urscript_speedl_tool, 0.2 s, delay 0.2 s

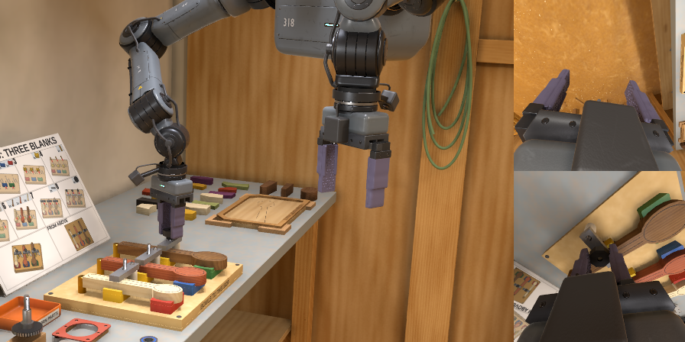R -176 500 1607, 0 100 0, 70 0 -71, 33. L 149 262 1073, 0 100 0, -59 0 81, 94. Base. Camera 1456, 1 22 98, 100 -4 0

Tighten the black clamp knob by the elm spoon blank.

speedl(in_tool([0.002, -0.001, 0.000, 0.00, -0.02, 2.05]), a=5) # right
rq_move(255) # right
speedl(in_tool([0.000, 0.000, 0.000, 0.00, 0.00, 0.00]), a=5) # left
rq_move(0) # left
set_base([0.000, 0.000, 0.00])
